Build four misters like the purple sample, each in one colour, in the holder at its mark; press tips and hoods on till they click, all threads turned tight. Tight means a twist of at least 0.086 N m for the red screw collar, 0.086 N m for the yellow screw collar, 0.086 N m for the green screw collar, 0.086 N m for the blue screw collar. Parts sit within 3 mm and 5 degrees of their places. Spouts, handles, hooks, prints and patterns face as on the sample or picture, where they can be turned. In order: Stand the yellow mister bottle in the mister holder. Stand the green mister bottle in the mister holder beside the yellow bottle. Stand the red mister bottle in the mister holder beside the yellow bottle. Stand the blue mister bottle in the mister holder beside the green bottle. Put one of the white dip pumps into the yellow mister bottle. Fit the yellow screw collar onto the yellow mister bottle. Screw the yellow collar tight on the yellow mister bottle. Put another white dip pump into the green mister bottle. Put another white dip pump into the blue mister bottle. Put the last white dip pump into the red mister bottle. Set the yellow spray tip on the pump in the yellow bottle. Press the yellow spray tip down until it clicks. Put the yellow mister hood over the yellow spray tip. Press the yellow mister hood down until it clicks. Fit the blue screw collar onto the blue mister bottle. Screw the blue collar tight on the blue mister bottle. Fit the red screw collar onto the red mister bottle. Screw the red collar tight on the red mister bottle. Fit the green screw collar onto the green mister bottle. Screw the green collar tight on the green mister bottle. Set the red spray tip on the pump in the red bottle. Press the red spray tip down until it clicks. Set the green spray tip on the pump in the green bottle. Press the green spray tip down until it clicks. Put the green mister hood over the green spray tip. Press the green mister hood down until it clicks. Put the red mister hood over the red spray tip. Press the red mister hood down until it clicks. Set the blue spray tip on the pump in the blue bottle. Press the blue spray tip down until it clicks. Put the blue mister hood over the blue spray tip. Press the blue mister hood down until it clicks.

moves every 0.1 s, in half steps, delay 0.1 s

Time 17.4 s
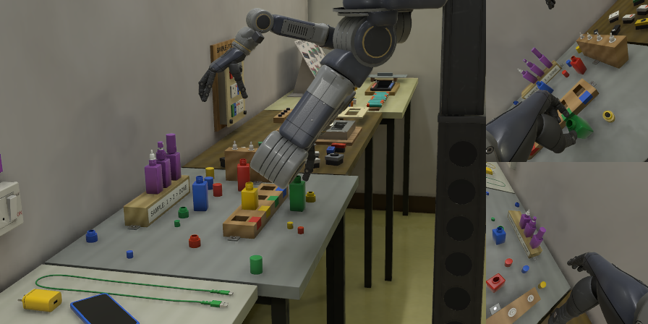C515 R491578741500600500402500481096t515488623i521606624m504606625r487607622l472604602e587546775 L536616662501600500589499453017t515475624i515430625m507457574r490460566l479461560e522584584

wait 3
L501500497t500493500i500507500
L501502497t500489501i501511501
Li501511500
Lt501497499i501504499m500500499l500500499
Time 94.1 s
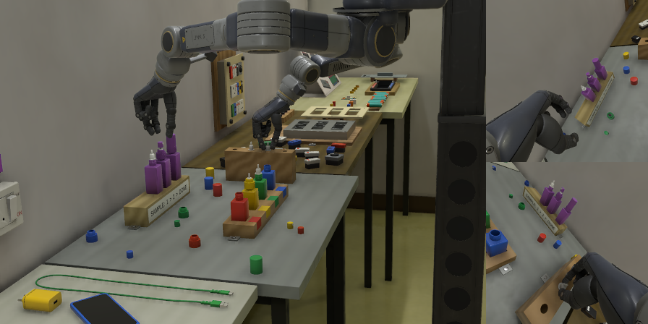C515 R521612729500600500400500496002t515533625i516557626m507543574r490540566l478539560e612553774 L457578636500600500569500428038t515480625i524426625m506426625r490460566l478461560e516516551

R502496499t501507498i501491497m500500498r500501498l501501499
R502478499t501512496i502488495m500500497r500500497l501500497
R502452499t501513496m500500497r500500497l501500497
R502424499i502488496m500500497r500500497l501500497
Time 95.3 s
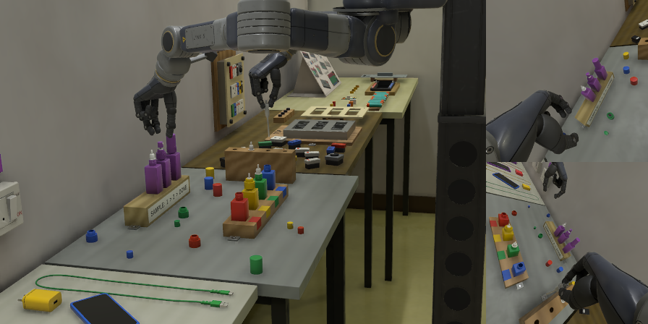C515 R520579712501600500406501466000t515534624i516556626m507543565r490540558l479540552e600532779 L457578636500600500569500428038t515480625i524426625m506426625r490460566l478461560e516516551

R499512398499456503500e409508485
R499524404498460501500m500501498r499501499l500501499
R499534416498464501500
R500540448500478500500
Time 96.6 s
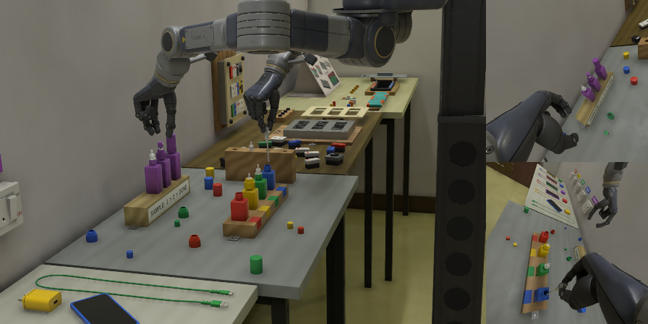C515 R518589685501600500426500433001t515534624i516556626m507545563r490543556l478541551e573538773 L457578636500600500569500428038t515480625i524426625m506426625r490460566l478461560e516516551

R497506499
R500522500
R503538501
R503548501e506524498
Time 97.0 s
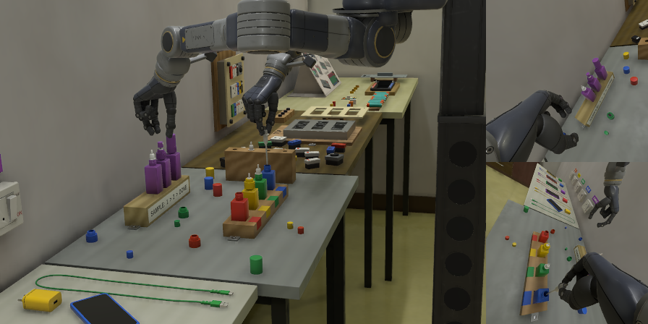C515 R518592684501600500426501433001t515534624i516556626m507545563r490543556l478541551e572540772 L457578636500600500569500428038t515480625i524426625m506426625r490460566l478461560e516516551

R503550501
R504548501
R504546501
R503540501
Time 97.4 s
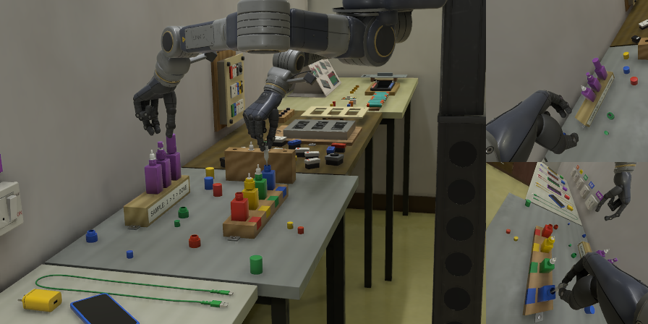C515 R518603684501600500426501433001t515534624i516556626m507545563r490543556l478541551e573546771 L457578636500600500569500428038t515480625i524426625m506426625r490460566l478461560e516516551

R503534501
R503524501
R503514501
R503508501
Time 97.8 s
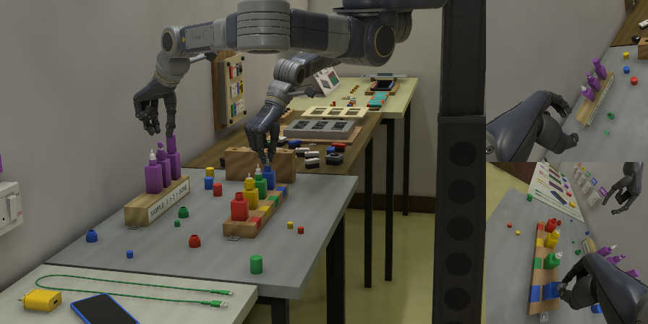C515 R518610685501600500426500433001t515534624i516556626m507545563r490543556l478541551e575551771 L457578636500600500569500428038t515480625i524426625m506426625r490460566l478461560e516516551

hold
hold
R502498499t502509498i502491497
R502494499t501503499i501497499
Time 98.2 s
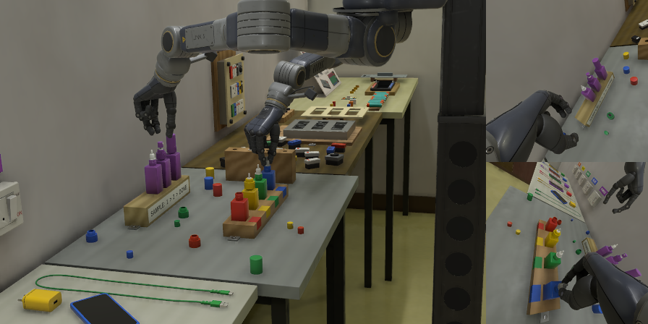C515 R518611685501600500426500433001t515534624i516555626m507545563r490543556l478541551e575551771 L457578636500600500569500428038t515480625i524426625m506426625r490460566l478461560e516516551

R503476501t500499500i500501500
R501454504t500498500i499502500e494468508
R499438517501510502500t500497500i499503500e504460513
R495432537500522500500t500496500i499504500e520462517
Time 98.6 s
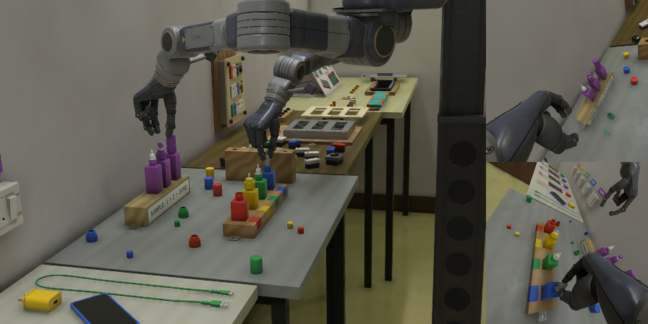C515 R518606685501600500426500433004t515532624i516557626m507545563r490543556l478541551e575548771 L457578636500600500569500428038t515480625i524426625m506426625r490460566l478461560e516516551

R491442564500532500500t500494500i499509499m500499505r500498504l500500503e542468520
R486458586500538500500t500497500m500499504r500499503l500499503e559476521
R483476598500540500500m499499508r500498506l501498506e564482517
R482490600500540500500i500501500r500499504e561490512
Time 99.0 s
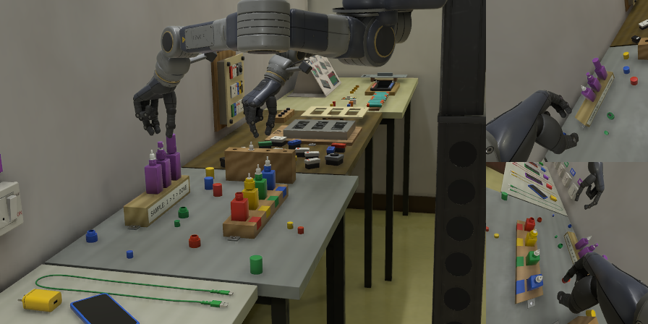C515 R515594698500600500413500451013t515527624i515565625m507544566r490542559l478541553e584541776 L457578636500600500569500428038t515480625i524426625m506426625r490460566l478461560e516516551

R482504600500540500500m500501504r500500504l500500503e557498509
R482514600500538500500m500500502r500500502l500500502
R484526593501536502500m500500502r500500502
R486536582503532501500m500500502r500500502
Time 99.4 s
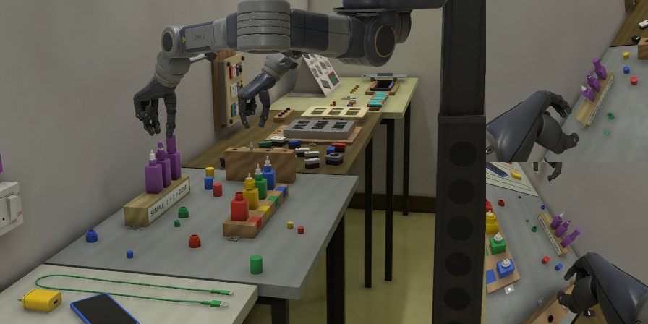C515 R511594721500600499402500479013t515527624i515567625m506544572r490541564l478539558e597540778 L457578636500600500569500428038t515480625i524426625m506426625r490460566l478461560e516516551

R492540553502520499500r500500502l501500501
R497538524500508500500m500500501r500499501
R500522506
hold
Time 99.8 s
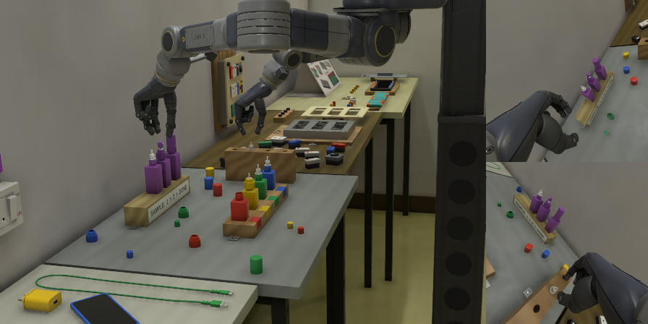C515 R509603733500600499400500495013t515527624i515566625m506543573r490541566l479539559e602546777 L457578637500600500569500428038t515480625i524426625m506426625r490460566l478461560e516516551

R502498499502500499500
hold
hold
hold
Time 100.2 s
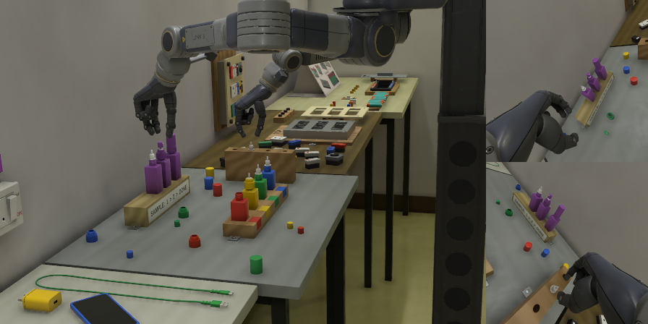C515 R509603733500600500400500495013t515527624i515566625m506543574r490540566l479539559e602546776 L457578636500600500569500428038t515480625i524426625m506426625r490460566l478461560e516516551

hold
hold
R501498497
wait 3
R503514497e497504499
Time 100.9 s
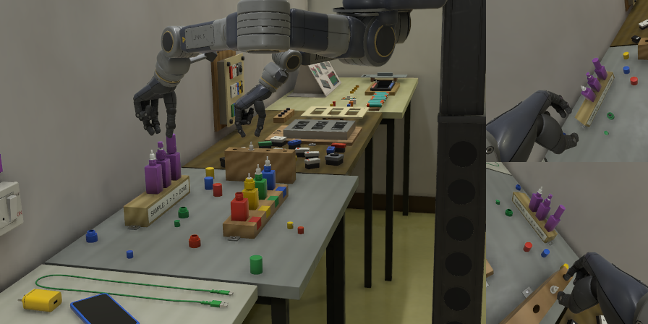C515 R509603733500600500400500495013t515527624i515566625m506543574r490540566l479539559e602546776 L457578636500600500569500428038t515480625i524426625m506426625r490460566l478461560e516516551

R503528495e497514497
R503532495500502500500e496520495
R501528497
R502522499
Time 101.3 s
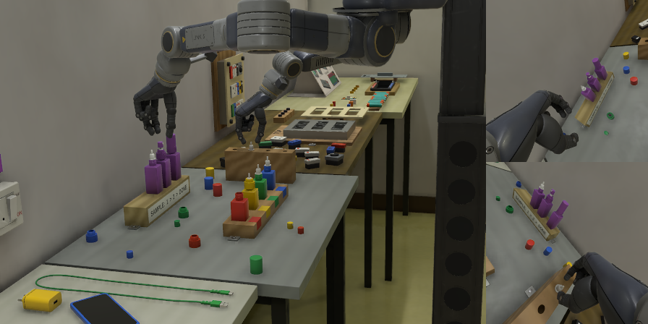C515 R509610732500600500400500496013t515527624i515566625m506543574r490540566l479539559e601550775 L457578636500600500569500428038t515480625i524426625m506426625r490460566l478461560e516516551

R502516499
hold
hold
hold
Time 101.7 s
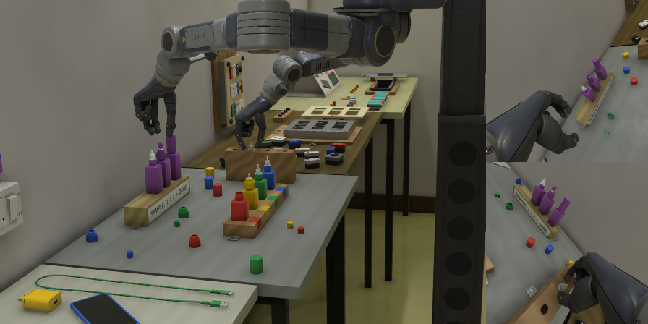C515 R509612732500600500400500496013t515527624i515566625m506543574r490540566l479539559e601551775 L457578636500600500569500428038t515480625i524426625m506426625r490460566l478461560e516516551

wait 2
R504502501t500505500i500496500
hold
Ri500495500
R502500499t500504500i500495500
Rt500504500i501495500
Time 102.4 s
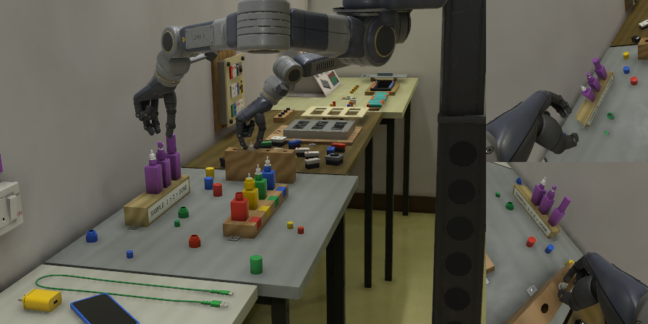C515 R509612732500600500400500496007t515532624i515562625m506543574r490540566l479539559e602551775 L457578636500600500569500428038t515480625i524426625m506426625r490460566l478461560e516516551

Rt500504500i501495500
Rt500504500i501495500
R502496499t500502499i500497499
R502476499t501506498i501493497m500500499r500500498l500500499
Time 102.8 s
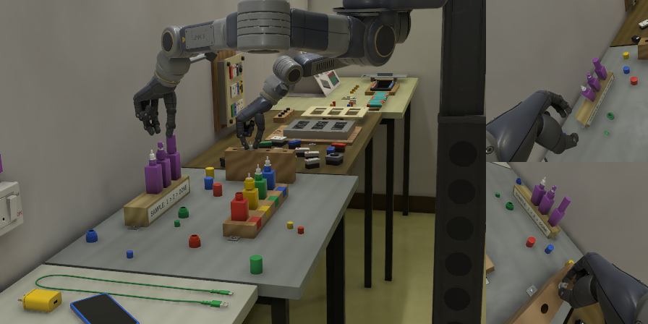C515 R509612732500600500400500496002t515535625i516559626m506543574r490540566l479539559e602551775 L457578636500600500569500428038t515480625i524426625m506426625r490460566l478461560e516516551

R502448499t501511496i502489495m500500497r500500497l500500497
R502418499i502490496r500500497e494448514
R502398499t501511497m500500497r500500497l501501497e495434516
R502400499i501490497m500500497r500500497e493442511
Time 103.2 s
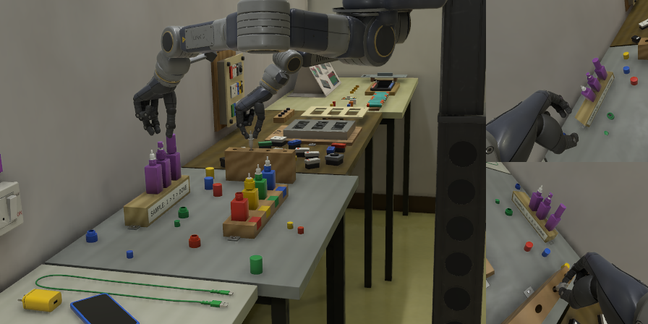C515 R509602733500600500400500496000t515535624i516557625m506543571r490540563l479539557e601545777 L457578637500600500569500428038t515480625i524426625m506426625r490460566l478461560e516516551

R502414493m500500497r500500497l501501498e490448507
R501434470498498501500m500500497r500500497l500500498e476458503
R496452442
R494468416500496500500m500500497r500501497l500500498
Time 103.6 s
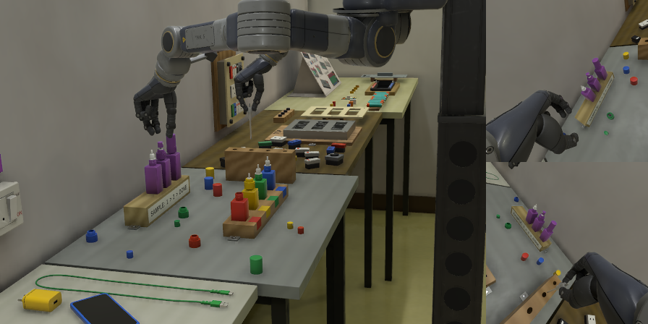C515 R509583730500600500400500496000t515536624i516557625m506543568r490540560l479540554e599533778 L457578637500600500569500428038t515480625i524426625m506426625r490460566l478461560e516516551

R492476397
R492482389500494500500m500500497l500501498e395482479
R494488389500494500500e389480468
R494492389500494500500m500501498r499501499l500501499e387490456
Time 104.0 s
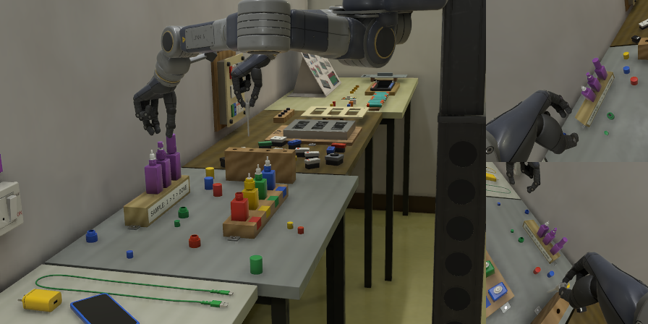C515 R507577709500600500400500492000t515536624i516557625m507544565r490541557l479541552e580529776 L457578636500600500569500428038t515480625i524426625m506426625r490460566l478461560e516516551

R494496389500494500500e387492442
R494498389498494501500e395492433
R494498389498494501500r500502499e402492422
R496500388500494500500
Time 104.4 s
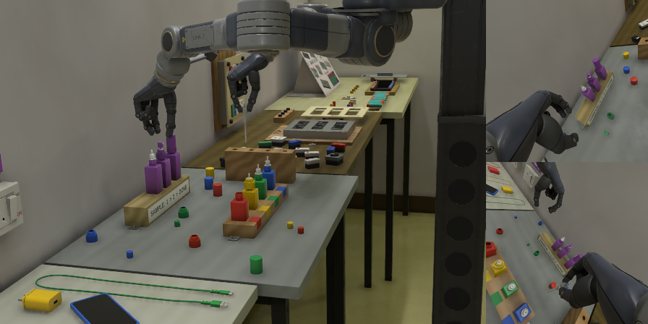C515 R505576685500600500401500488000t515536624i516557625m507545563r490542556l478542551e555527764 L457578636500600500569500428038t515480625i524426625m506426625r490460566l478461560e516516551

R494502389501494502500
R494506389499494503500e428504406
R496510390498494501500e440504404
R494514391500494500500e449504401
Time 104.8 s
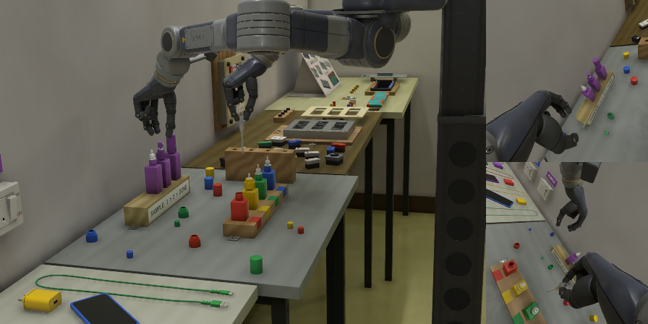C515 R503577660500600500401500484000t515536624i516557625m507545563r490543555l478542551e537527743 L457578636500600500569500428038t515480625i524426625m506426625r490460566l478461560e516515551

R495518392500494500500e459512398
R495524399498494501500e470512405
R497532411
R499538444499498503500
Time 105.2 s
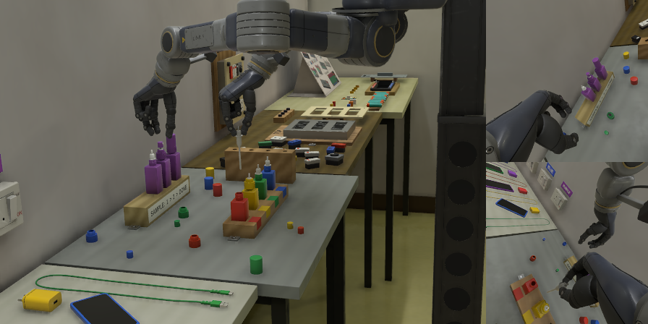C515 R501581636500600500402500480000t515536624i516557625m507545563r490543555l478542551e527528721 L457578636500600500569500428038t515480625i524426625m506426625r490460566l478461560e516516551

R500538475
R503524495
hold
hold
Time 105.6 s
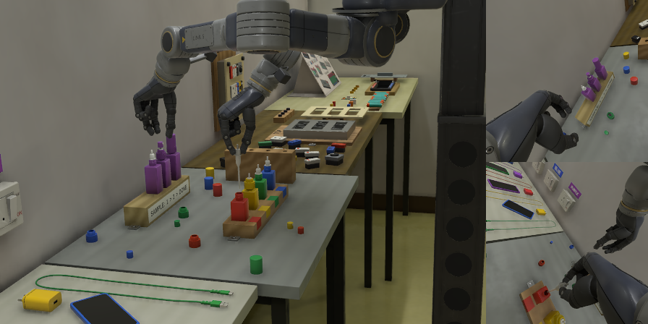C515 R501589627500600500402499479000t515536624i516557625m507545563r490543555l478542551e526533713 L457578636500600500569500428038t515480625i524426625m506426625r490460566l478461560e516516551

hold
hold
hold
hold
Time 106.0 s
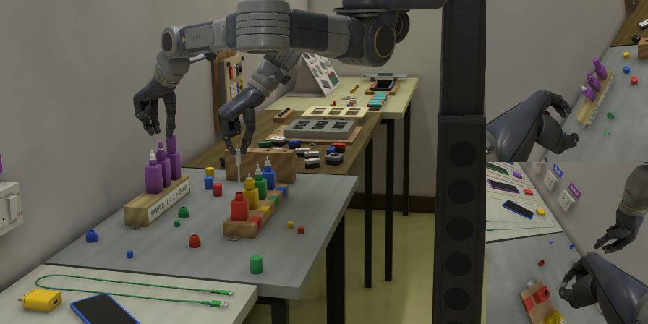C515 R501589628499600499402499479000t515536624i516557625m507545563r490543555l478542551e526533713 L457578636500600500569500428038t515480625i524426625m506426625r490460566l478461560e516516551

R503498503t502511496
hold
hold
hold
R501520502
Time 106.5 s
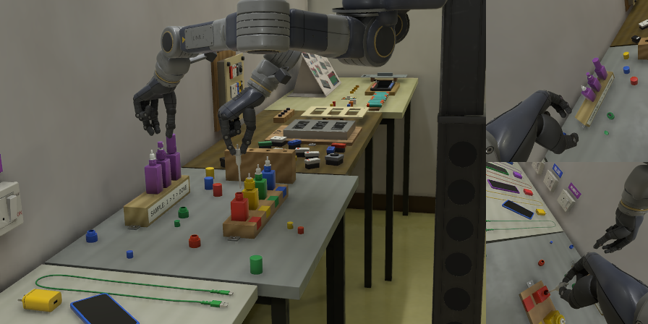C515 R501589628499600499402499479000t515536624i516558625m507545563r490543555l478542551e526533713 L457578636500600500569500428038t515480625i524426625m506426625r490460566l478461560e516516551

R501542502
R501552504e502522499
R503552501500500500500
R503550501
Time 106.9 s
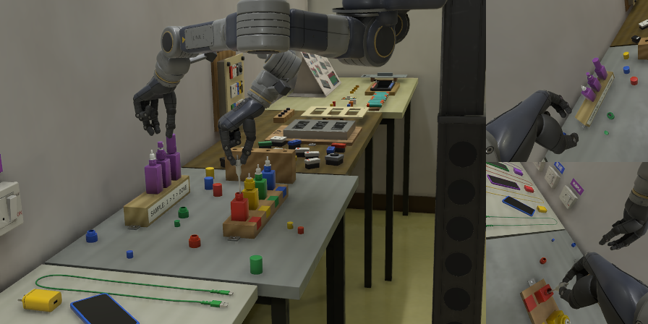C515 R501596628500600500402499479000t515536624i516558625m507545563r490543555l478542551e526536713 L457578636500600500569500428038t515480625i524426625m506426625r490460566l478461560e516516551

R503548501
R503542501
R503536501e503516495
R503524501e501508497
